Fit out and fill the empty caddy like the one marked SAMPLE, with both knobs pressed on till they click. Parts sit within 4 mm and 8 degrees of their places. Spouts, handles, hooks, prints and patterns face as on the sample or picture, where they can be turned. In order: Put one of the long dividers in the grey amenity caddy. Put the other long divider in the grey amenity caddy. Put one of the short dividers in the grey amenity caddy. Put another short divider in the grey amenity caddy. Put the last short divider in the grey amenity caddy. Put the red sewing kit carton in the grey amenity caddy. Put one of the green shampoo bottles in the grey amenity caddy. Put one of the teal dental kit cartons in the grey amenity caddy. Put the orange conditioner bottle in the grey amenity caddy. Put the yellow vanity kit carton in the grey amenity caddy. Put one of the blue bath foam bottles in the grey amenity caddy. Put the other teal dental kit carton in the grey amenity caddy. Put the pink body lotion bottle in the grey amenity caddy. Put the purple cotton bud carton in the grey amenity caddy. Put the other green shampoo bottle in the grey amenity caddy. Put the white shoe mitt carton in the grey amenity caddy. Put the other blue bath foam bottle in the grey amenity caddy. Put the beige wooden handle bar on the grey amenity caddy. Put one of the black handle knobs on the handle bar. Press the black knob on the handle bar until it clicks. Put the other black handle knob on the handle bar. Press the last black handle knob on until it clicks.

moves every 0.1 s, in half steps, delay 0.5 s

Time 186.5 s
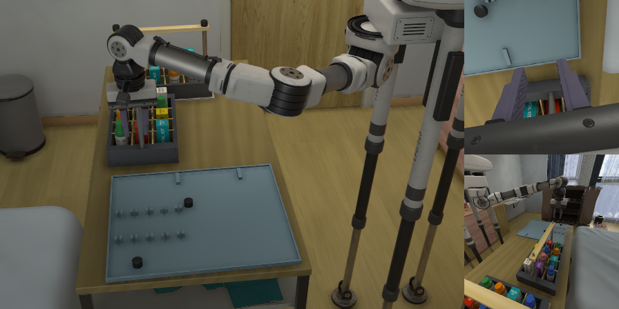C535 R446692539500600499402500480034e532650521

R506546397498496502500e505522493
R506550399e498522498
R506556399500496500500e489526509
R503558407
R503566429498498500500
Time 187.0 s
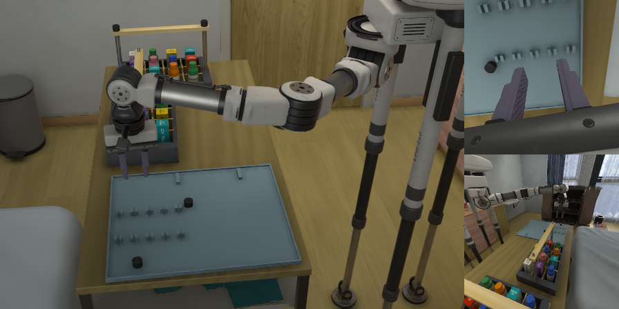C535 R448702511501600500403501477034e537656515

R502564454498498500500
R500556478
R499544492
R498526500
hold
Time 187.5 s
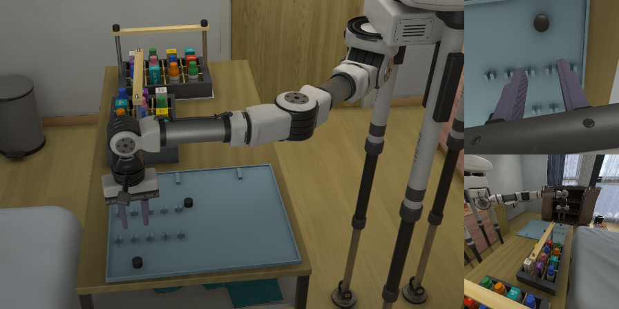C535 R451716485500600500403500474034e535662517

hold
hold
R500508500
R500518500
R500526502
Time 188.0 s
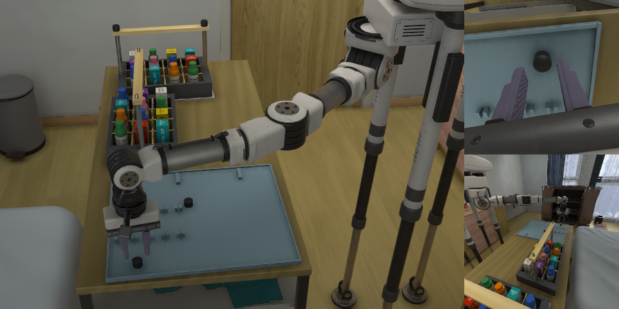C535 R451729479500600500404500473034e532669519

R500528502
R500524500
R500518498
R500510500
R500504500
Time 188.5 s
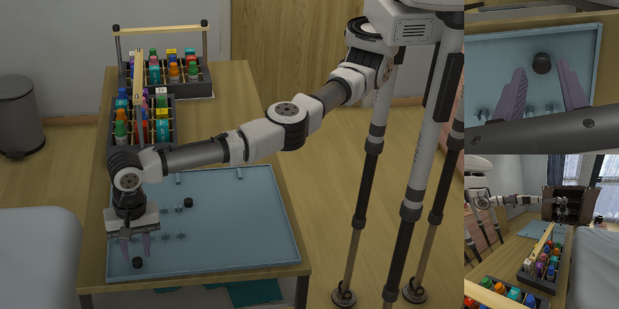C535 R451730479500600500404500473034e532670519

hold
R500500500500500500483
hold
hold
hold
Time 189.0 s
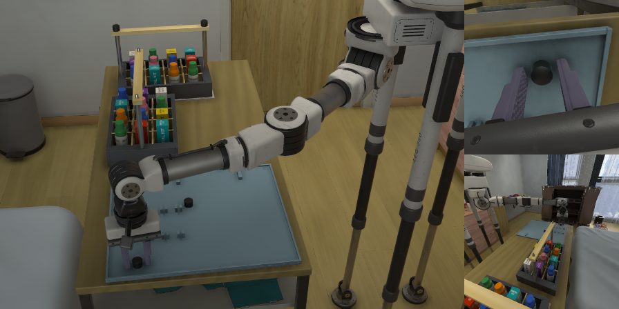C535 R451736479500600500404500473034e531673519

hold
hold
R500496500
R500480500
R500460502e506476495
R499438506e509460493
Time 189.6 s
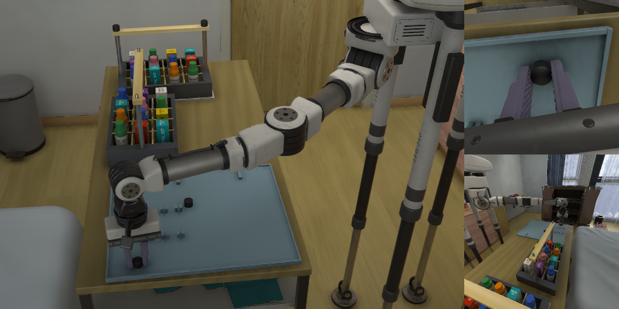C535 R451736479500600500404500473022e531673519

R498422516e509458491
R498414538500502500500e519458486
R496414561500504500500
R495424577500504500500
R492432587502504500500
R493442595502504500500
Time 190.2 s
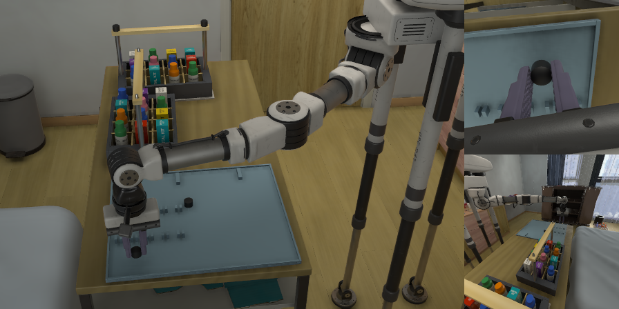C535 R451727480500600499404500473022e532668518

R493448599502504500500e500472502
R494450601500504498500e495470509
R492452601500504498500e485472515
R492454603502506500500e485476515
R492458601502506500500e482478520
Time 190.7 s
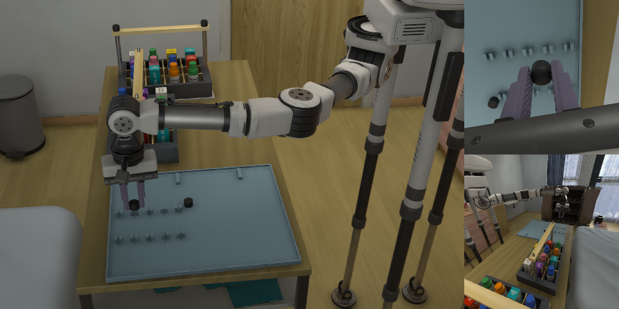C535 R449707498500600499403499476022e537659515

R492456601e478478524
R492458603500504500500e473478529
R492456603500504500500e475476531
R492458601500504500500e471478535
R492460603500506500500e470478539
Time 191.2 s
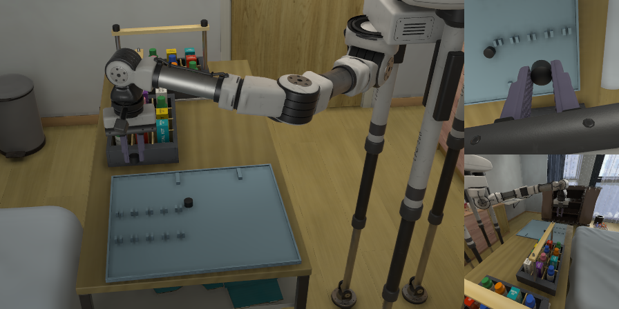C535 R447694524500600499402500480022e535652517

R492462603e466480543
R492466603502504500500e464480548
R493472599502504500500
R494490583500504500500
R496508561500504500500
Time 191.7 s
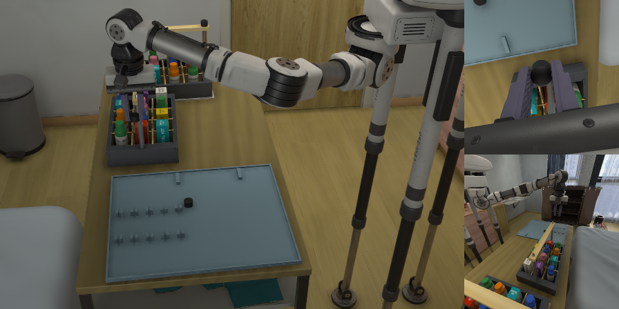C535 R444683550500600499401500484022e529646525

R497526532
R499532514
R500522502
R500508500
hold
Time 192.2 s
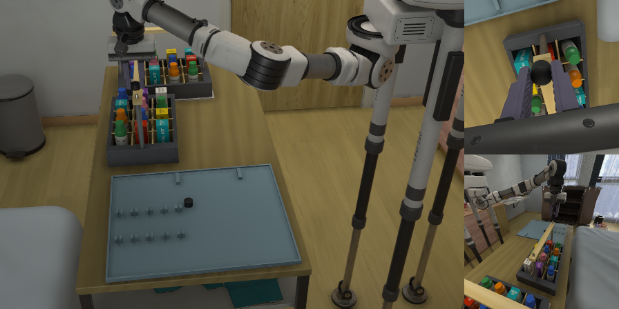C535 R442677575500600499401500488022e520642536

hold
R498504500
R498506500
R498510500
R500512500e502500498
R500514500e502498498
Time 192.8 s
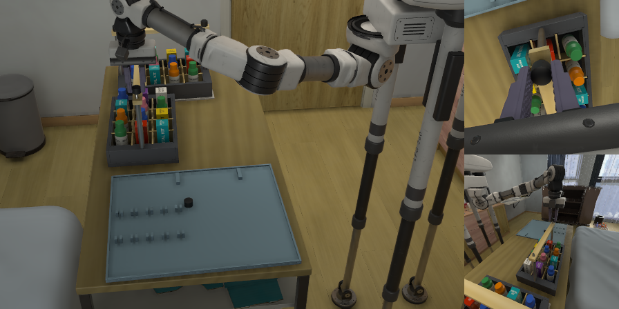C535 R441681578500600500401500488022e518645537

R500514500
R500510500
hold
hold
R500502500500500500510
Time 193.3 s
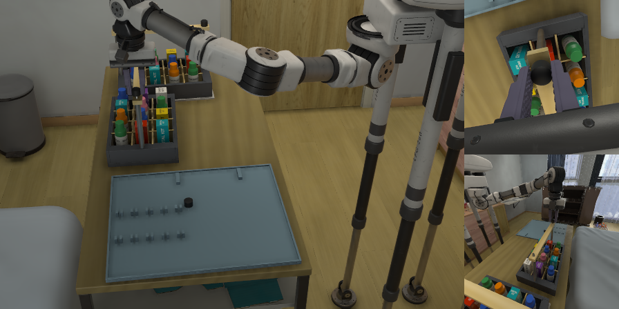C535 R441683578500600499401500488022e518645537

R500502500500500500507
hold
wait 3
R500496500
R500480500
R502464500500500498500
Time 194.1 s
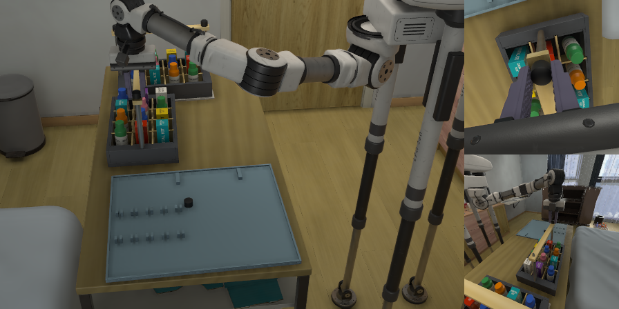C535 R441685578500600500401500488022e519646536

R502470500
hold
hold
R500500500500500500471
R500500500
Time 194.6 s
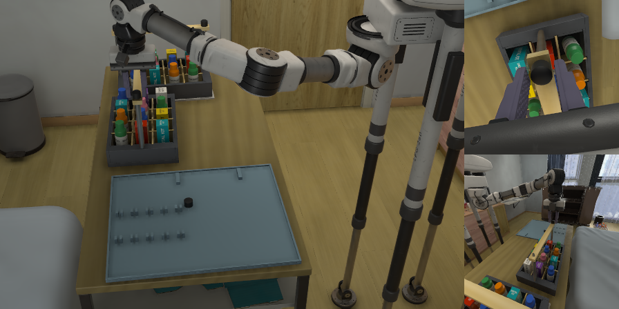C535 R441684578500600500401500488029e519645536

hold
hold
hold
hold
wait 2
R500502500
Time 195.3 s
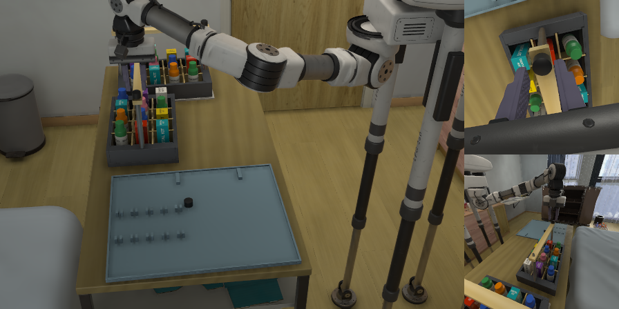C535 R441680578501600500401500488029e518644538

R500508500
R500516500
R500520500
R500524500
R500534498
R500540498
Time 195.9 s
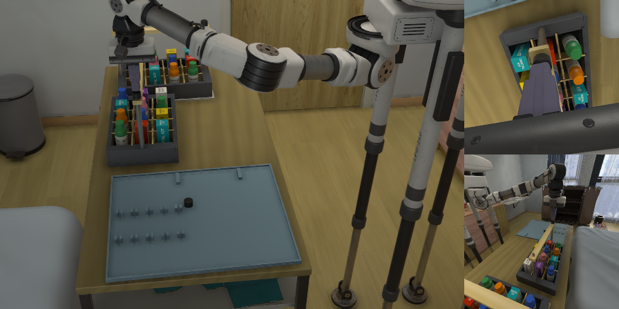C535 R441680578501600500401500488000e518644538

R500542498
hold
hold
R500524498e502502498
R500504498
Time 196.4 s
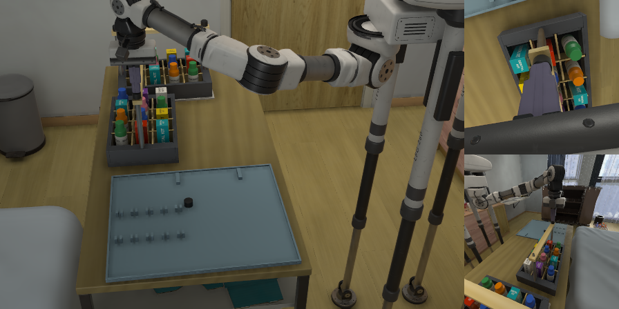C535 R441682578499600500401499488000e518645537

R502480496
R505460489500502500536
R518464476500506500500
R530490459500508500500
R540522440500512500500e544508439
R549540429500516500500e554516431
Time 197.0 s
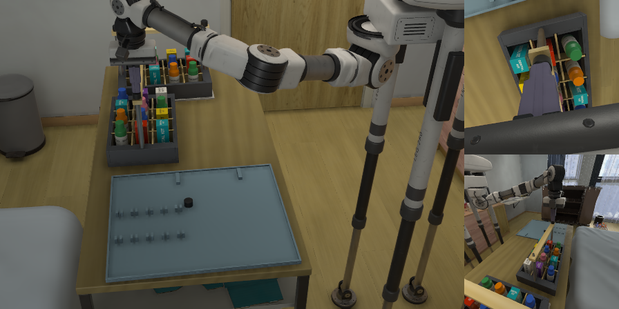C535 R441682578500600500401500488000e518644537

R553550425500518500500e564512430
R553554427500516500500e568508435
R551558427500516498500e567514441
R551562429500516498500e563530446
R549564429500516500500e563534450
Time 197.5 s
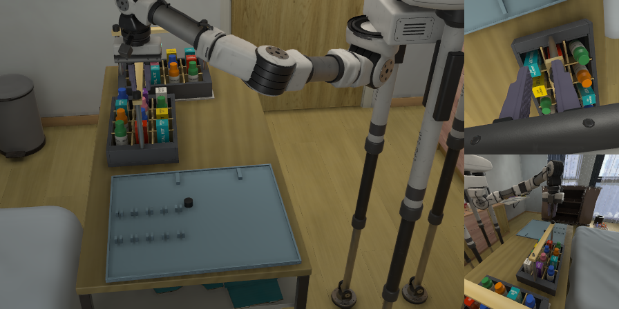C535 R447678570500600500400500494031e524643530

R548566431500514500500e566536454
R546570435500514500500e560540460
R542574440500514500500e555542467
R537582446500512500500e548546473
R530586457500510500500e538546480
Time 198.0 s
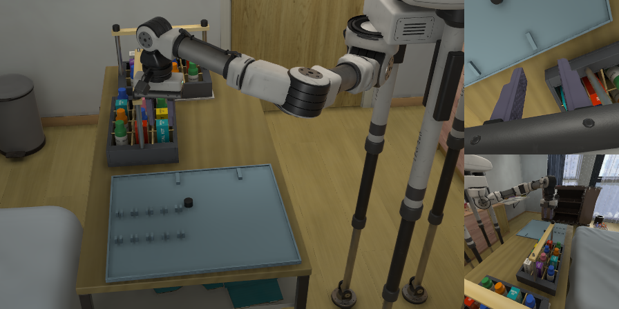C535 R461692551500600499400500509036e541648514

R519582472e525542488
R511572485500504500500e513536493
R503556494e504526498
R502542498
R500522500
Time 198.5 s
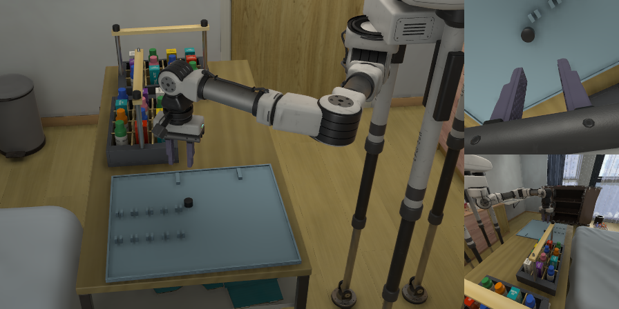C535 R473711535500600499402500522036e557658504

hold
hold
R500500500
R500502500
R500510500
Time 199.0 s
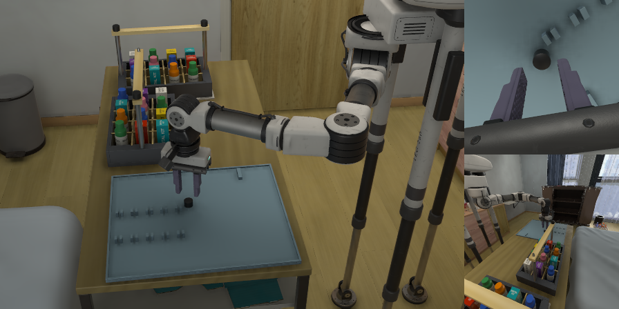C535 R476728531500600500403500525036e561667502

R500518500500498500500
R500526500
R500528500
R500526500
R500518500
R500510500
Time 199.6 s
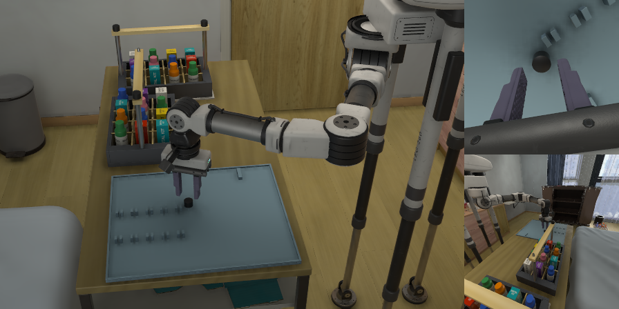C535 R476730531500600500403500525036e561668502

hold
hold
R500500500500500500481
hold
hold
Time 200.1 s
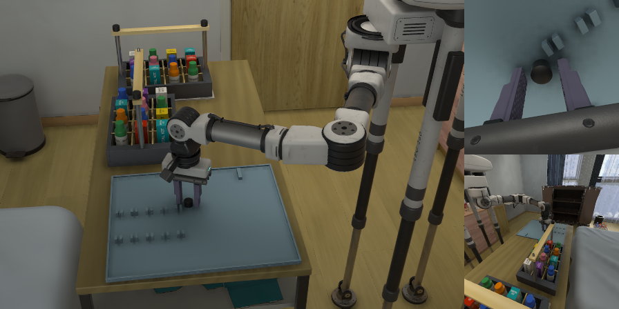C535 R476736531500600500403500524036e561671502

hold
hold
hold
R500496500
R500480500
R500460502e496476500
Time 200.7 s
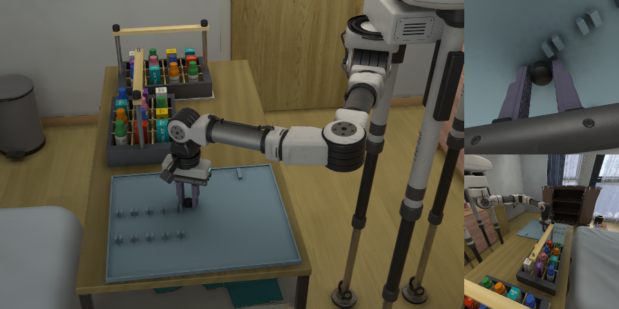C535 R476736531500600500403500524022e561671503

R497440508e494462501
R494426519500498500500
R488420541500496498500
R482422564500494498500
R478432581500494500500e448462525
R474442589500492500500e447460529
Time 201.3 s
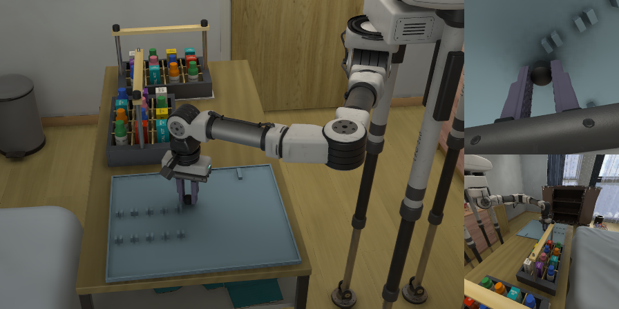C535 R476732531500600500403500524022e561669502

R475448593500492500500
R473450595500492500500
R471454597500492500500
R471456597500492500500e438472548
R471458599502490500500e443466552
